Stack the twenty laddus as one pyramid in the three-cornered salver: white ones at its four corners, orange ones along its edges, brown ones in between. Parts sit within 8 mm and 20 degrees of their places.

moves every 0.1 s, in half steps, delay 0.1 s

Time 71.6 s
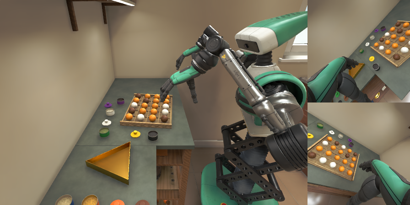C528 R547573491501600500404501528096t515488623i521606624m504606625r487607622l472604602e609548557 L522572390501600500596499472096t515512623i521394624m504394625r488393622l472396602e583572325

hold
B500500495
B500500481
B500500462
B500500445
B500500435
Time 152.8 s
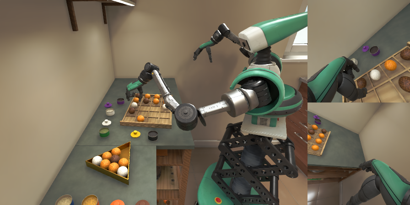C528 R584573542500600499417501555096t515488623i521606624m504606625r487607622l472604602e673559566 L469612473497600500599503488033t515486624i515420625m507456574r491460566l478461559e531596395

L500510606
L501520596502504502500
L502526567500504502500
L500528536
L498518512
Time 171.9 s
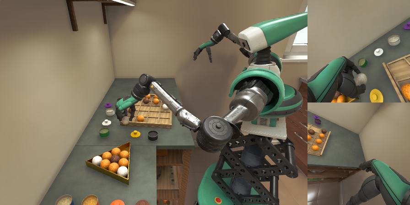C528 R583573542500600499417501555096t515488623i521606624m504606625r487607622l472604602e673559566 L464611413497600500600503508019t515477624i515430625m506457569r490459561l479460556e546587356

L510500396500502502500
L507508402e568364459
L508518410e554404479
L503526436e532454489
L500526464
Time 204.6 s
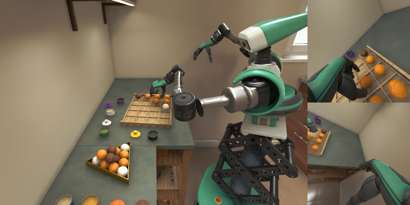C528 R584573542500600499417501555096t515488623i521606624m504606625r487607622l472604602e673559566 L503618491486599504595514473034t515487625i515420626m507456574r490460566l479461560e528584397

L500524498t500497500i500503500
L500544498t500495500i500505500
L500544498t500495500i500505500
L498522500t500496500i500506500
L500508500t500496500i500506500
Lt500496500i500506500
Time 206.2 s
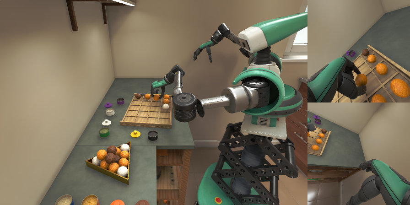C528 R584573543500600499417501555096t515488623i521606624m504606625r487607622l472604602e673559566 L502616489486599504595514474021t515480624i515432626m507456569r490460561l479460556e528583395

L474458396499492506500
L473478390499492506500
L471492385499492504500
L469498385499492504500
L469498385499490506500
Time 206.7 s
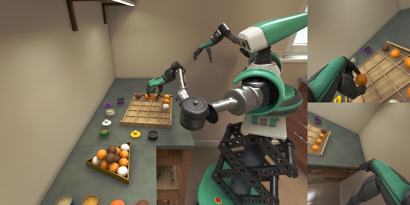C528 R584573542500600499417501555096t515488623i521606624m504606625r487607622l472604602e673559566 L496606465482598503596518480020t515479624i515432626m507456569r490460561l479460556e534579373

L471500385499490506500
L471498385501490506500
L469500385499490506500
L469498385499490506500
L471498385499490506500
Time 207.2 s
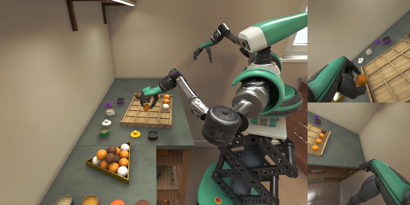C528 R584573542500600499417501555096t515488623i521606624m504606625r487607622l472604602e673559566 L488606436477597502597523488020t515479624i515432626m507456569r490460561l479460556e549574350

L471498385501490506500
L471500385501490506500e577478453
L469500385501490506500e574484460
L469498385501490506500t500494499i501505499m500500499r499499499
L471498385499490504500
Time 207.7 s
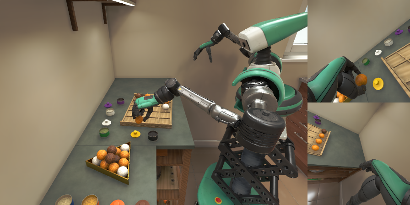C528 R584573542500600499417501555096t515488623i521606624m504606625r487607622l472604602e673559566 L480606407472596500596528496020t515479624i515432626m507456569r490460561l479460556e569568337

L471498385499490504500
L471498385499492506500
L469500385501492506500
L471502389501492506500e534496492
L473504398501492504500e523500494
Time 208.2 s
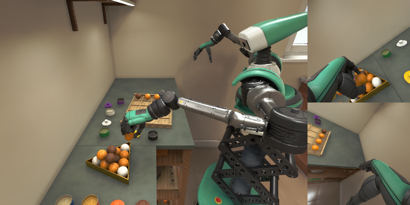C528 R584573542500600499417501555096t515488623i521606624m504606625r487607622l472604602e673559566 L472606378468595498595532503019t515478624i515432626m507456568r490459561l479460555e582563332

L481508422499494504500
L489512449
L494512477500498502500
hold
hold
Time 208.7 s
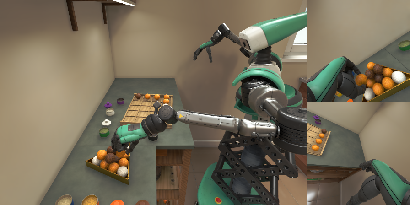C528 R584573542500600499417501555096t515488623i521606624m504606625r487607622l472604602e673559566 L468609361466594497594534507019t515478624i515432626m507456568r490459561l479460555e586563331

hold
hold
L498514502
L496532501
L492544499
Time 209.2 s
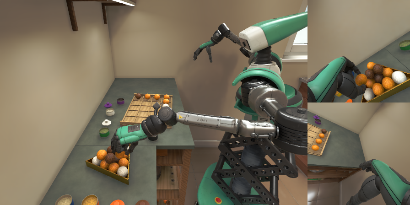C528 R584573542500600499417501555096t515488623i521606624m504606625r487607622l472604602e673559566 L467611361466594497594534508019t515478624i515432626m507456568r490459561l479460555e586563331

L492542499
L494532499
L496520499
L498508500
hold
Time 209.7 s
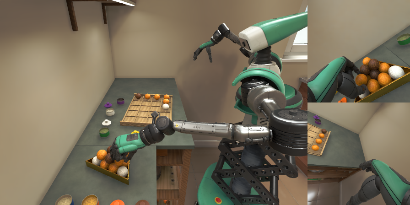C528 R584573542500600499417501555096t515488623i521606624m504606625r487607622l472604602e673559566 L466619361466594497594534508019t515478624i515432626m507456568r490459561l479460555e583565332

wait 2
Lt500498500i500502500
L500496500t500499500i500500501
L500494498t500501500i500499500
L500492498t500502500i500498500
L500480500t500503500i500498499
